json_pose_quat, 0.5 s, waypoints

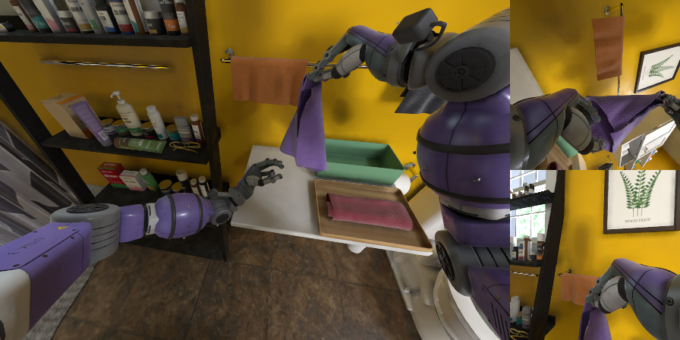R 572 -49 427, 38 64 -66, 87 0 50, 0, tips 12 46 122, 23 44 123, 7 62 125, -10 43 56. L 538 3 179, -3 -90 43, -100 0 -8, 30, tips 15 -24 125, 23 -69 125, 6 -69 125, -10 -40 66. Base. Head 9 45. Camera 174 13 535, 70 11 -70, 16 -99 0
{"right": {"position": [0.572, -0.049, 0.427], "rotation": [0.063, -0.581, -0.703, -0.405], "gripper": 0.000, "thumb": [0.012, 0.046, 0.122], "index": [0.023, 0.044, 0.123], "middle": [0.007, 0.062, 0.125], "ring": [-0.010, 0.043, 0.056]}, "left": {"position": [0.538, 0.003, 0.179], "rotation": [0.583, 0.355, -0.401, 0.611], "gripper": 0.030, "thumb": [0.015, -0.024, 0.125], "index": [0.023, -0.069, 0.125], "middle": [0.006, -0.069, 0.125], "ring": [-0.010, -0.040, 0.066]}, "base": [0.000, 0.000, 0.000], "head": [0.161, 0.779]}

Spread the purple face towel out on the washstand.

{"right": {"thumb": [0.017, 0.061, 0.116], "index": [0.021, 0.038, 0.121], "middle": [0.006, 0.054, 0.121], "ring": [-0.010, 0.042, 0.056]}, "left": {"position": [0.540, -0.032, 0.185], "rotation": [0.616, 0.313, -0.343, 0.636], "gripper": 0.029, "thumb": [0.015, -0.024, 0.124], "index": [0.023, -0.068, 0.125], "ring": [-0.010, -0.041, 0.066]}, "head": [0.163, 0.779]}
